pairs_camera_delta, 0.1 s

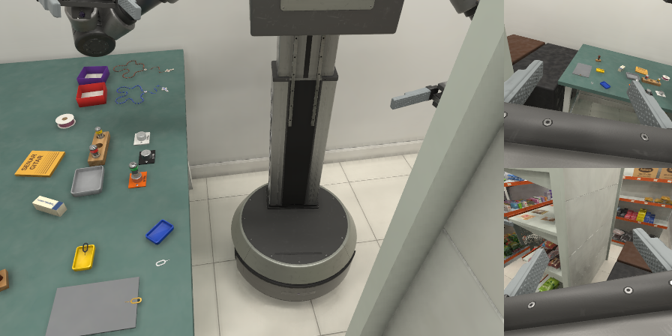R -240 -246 568, 58 61 -54, -78 21 -59, 110. L 283 -81 622, -95 26 -16, -29 -63 72, 110. Camera 714, -1 -72 -69

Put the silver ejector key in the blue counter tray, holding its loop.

R: position x=+1 y=+10 z=+5 rotation rx=+0.5 ry=-1.8 rz=-0.3 grip=-40 | L: position x=+0 y=+0 z=+0
